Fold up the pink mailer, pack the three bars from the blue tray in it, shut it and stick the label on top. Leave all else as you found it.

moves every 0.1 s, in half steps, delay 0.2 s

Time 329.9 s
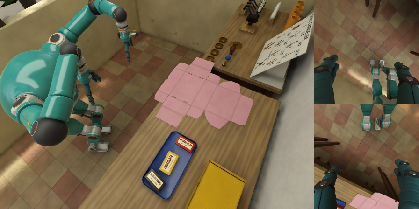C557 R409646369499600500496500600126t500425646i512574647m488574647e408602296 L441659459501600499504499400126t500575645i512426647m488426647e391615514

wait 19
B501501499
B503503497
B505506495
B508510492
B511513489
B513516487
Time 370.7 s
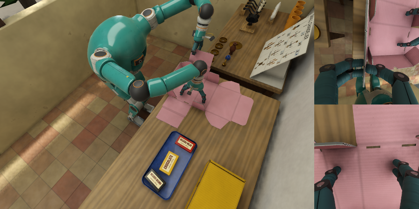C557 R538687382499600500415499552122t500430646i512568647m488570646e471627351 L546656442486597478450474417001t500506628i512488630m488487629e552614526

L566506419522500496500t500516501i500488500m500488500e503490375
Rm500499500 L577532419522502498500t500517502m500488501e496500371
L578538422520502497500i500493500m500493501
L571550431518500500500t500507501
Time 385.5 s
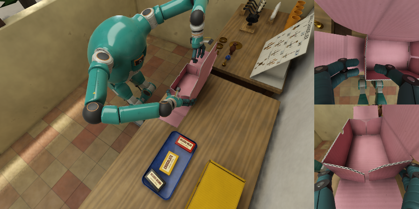C557 R520681380542557570586501448126t500418641i512584640m488582642e424631328 L549655433504598478447484417030t500524630i512477630m488477631e552612523

Rt500508504i500489505m500491504 L562506605471502537500e461526620
Rt500509504i500489505m500491504e502494501 L562518605462502532500
L557524596458502528500
Rt500508504i500493504m500493503 L538516561471500516500
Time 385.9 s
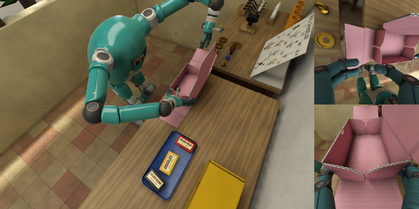C557 R520681380542557570585500448126t500418641i512582641m488580642e424631328 L561653456477589462454455424030t500524630i512477630m488477631e544617548

Rt500507503i500494503m500494502
Rt500506503i500495503m500495502 L499500497
Rt500505503i500496502m500497502
Rt500504502i500498501m500498501
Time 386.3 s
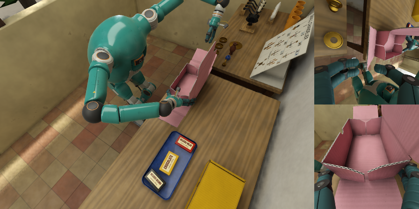C557 R520681380542557570586500448126t500418641i512582641m488580642e424631328 L567655466468578447459438433030t500524630i512477630m488477631e539618555

Rt500504502i500499500m500498501
Rt500503501i500501499m500499500
Rt500502501i500501499
Rm500499500
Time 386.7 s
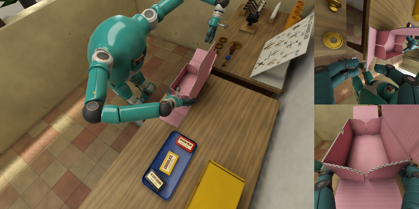C557 R520681380542557570586501448126t500418641i512584640m488581642e424631328 L567656466468579447459438433030t500524630i512477630m488477631e539618555

Rt500504502i500496502m500497501
Rt500507503i500492504m500494503
Rt500508503i500489505m500493503 L498500499
Rt500509504i500489506m500492504
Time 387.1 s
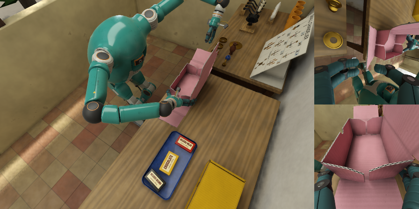C557 R520681380542557570586501448126t500417641i512585639m488582641e424631328 L567656466468579447459438433030t500524630i512477630m488477631e540618555

Rt500509504
Rt500509504i500491504m500492503
Rt500508504m500493503
Rt500506503i500494503m500496502 L504518505496500503500
Rt500506503i500497502 L510548512492502507500
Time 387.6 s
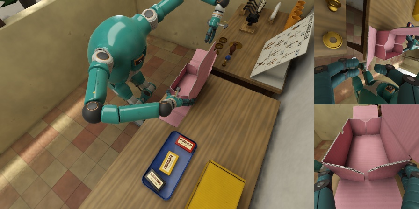C557 R520681380542557570585500448126t500418641i512581642m488580643e424630328 L567656466468579447459438433030t500524630i512477630m488477631e539618555

Rt500505503i500499501m500498501 L514570516488502510500
Rt500504502i500499500m500499500 L513576514489500508500
Rt500503501i500500499 L508574506491500504500
Rt500502501i500501499m500499500 L501572498
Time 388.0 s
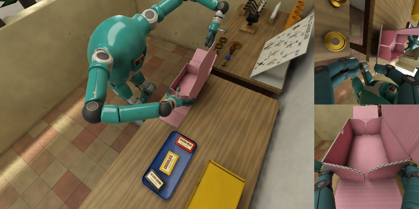C557 R520681380542557570586501448126t500418641i512583641m488581642e424630328 L569668468463573442462431438030t500524630i512477630m488477631e539622556

L480544469496500503500
Rt500504502i500496502m500497501 L448498418492500507500
Rt500507503i500492504m500495502 L436472400487500507500
Rt500508504i500490505m500494503 L448472418487500507500
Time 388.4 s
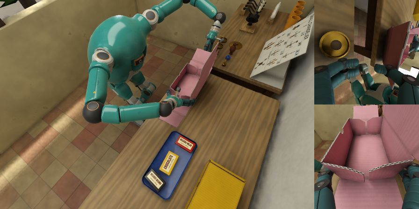C557 R520681380542557570586501448126t500417641i512585639m488582641e424631328 L565677460461568439464427442030t500524630i512477630m488477631e542625554

Rt500509504i500490505m500493503 L462480439489500508500e513502480
Rt500510504i500491504m500493503 L468486449489500508500
Rt500509504 L472488455490500506500t500500499
Rt500508504m500495503 L474492459493500505500
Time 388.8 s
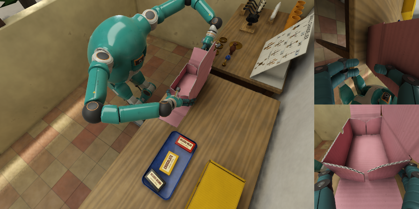C557 R520681380542557570586501448126t500418641i512581641m488580642e424630328 L555672445457561433468421448030t500524630i512477630m488477631e545626550

L475488462496500503500
Rt500508503i500493503m500495502 L479480464
Rt500507503i500495502m500497501 L479478466502500496500t500502501
Rt500505503i500497502m500499500 L479482466507500495500
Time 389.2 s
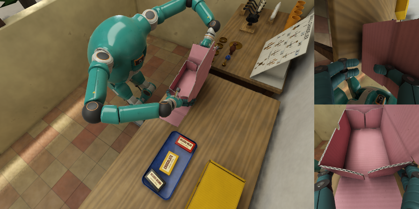C557 R520681379542557570585501448126t500417641i512582641m488579643e423630328 L550669437456557431470418452029t500523628i512477630m488477631e547627546

Rt500506503 L480486469514500491500t500502501
Ri500495503 L481492472521500486500t500502501
Rt500506503 L484502475528500481500e514470453
Rm500498501 L486510479535500478500t500504503
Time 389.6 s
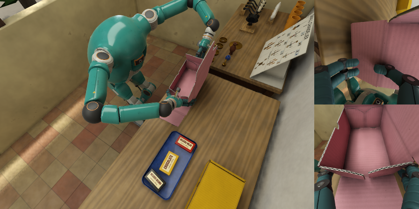C557 R520681379542558570585501448126t500417641i512584640m488581642e423630328 L546665431460566436465425444028t500522628i512477630m488477631e549625540

Rt500507503i500490505m500496502 L490514481537500477500t500506504
Rt500508504i500489505m500494503 L493516487539500478500t500507504
Ri500491504 L498514495537500477500
Ri500490505 L499516497535500478500
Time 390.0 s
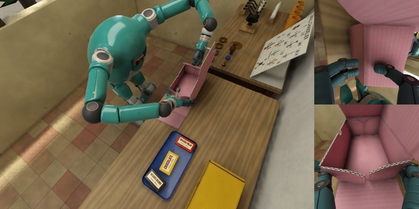C557 R520681379542557570585501448126t500418641i512584640m488582642e423631328 L544668428472585455455447428030t500524629i512477630m488477631e552618528

Ri500491504 L499522497534502479500
L498530499534502479500e503480436
Rt500506503i500493503m500495502 L500538500533500481500e500480436
Ri500494503m500496502 L500544500530500482500t500503505e501492439
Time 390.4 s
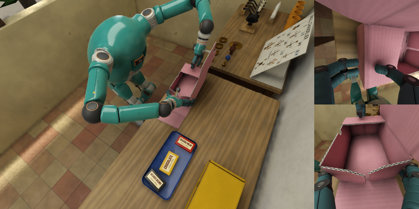C557 R520681379542557570585501448126t500417641i512583641m488582642e423631328 L544671427486596477448473419031t500525628i512477630m488477631e553614516

L502546501526500485500t500501504e501500444
L503544504525500486500t500499502
Rt500506503i500494503 L501536503520500488500t500497500
Rm500496502 L501530503516500491500t500496499
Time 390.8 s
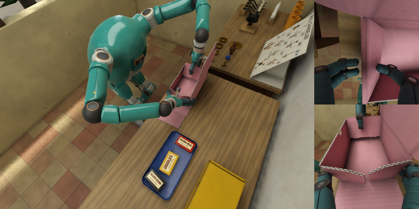C557 R520681380542557570585501448126t500417641i512584640m488582642e424631328 L544680427497600496447495415035t500529632i512477630m488477631e553612504

L502520501510500494500t500496499
Rt500505503i500495503 Lt500496499
L500504500503500499500t500497499
Rt500505502m500497501 Lt500497498
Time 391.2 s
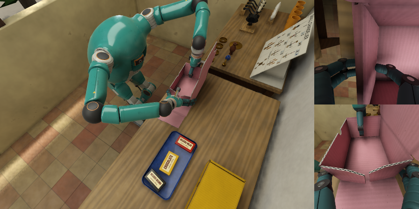C557 R520681380542557570585501448126t500417641i512584640m488582642e424630328 L544684428502600504447504415031t500525631i512477630m488477631e553613499

Rt500504502i500496502m500498501 L502500501500500500500t500498498
Rt500503501i500498500m500499500 L502500501498500499500t500499499i500503501m500504500
Ri500497501m500498501 L501498503491500491500t500500499i500511501m500512500
Rt500504502i500496502 L501494503484500480500i500512500
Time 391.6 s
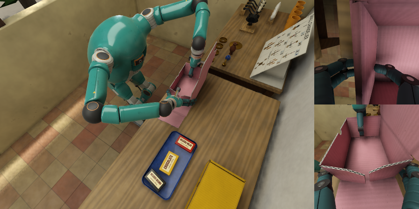C557 R520681380542557570585501448126t500417641i512585640m488583641e424631328 L544684428503600504447505415029t500524630i512477630m488478631e553613499

Rt500506503i500493504m500495503 L503492504477502474500t500498499i500499499m500499499
Rt500509504i500490505m500493503 L502492505476502478500t500493497i500498498m500499498
Ri500489505 L502492505475502480500t500488494i500502496m500503496
Rt500507503 L502492505476502481500t500486492i500507495m500507495
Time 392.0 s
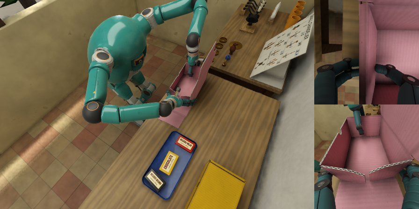C557 R520681380542557570586501448126t500418641i512584640m488582642e424631328 L545683428519598489447501415023t500523630i512482630m488484630e553611506

Ri500491504m500495502 L502494505486502488500t500489494
Ri500492504 L502496505492502498500t500490497i500507498m500507498
Ri500491504 L503498504i500506500m500506500
Lt500493498i500506499m500507499
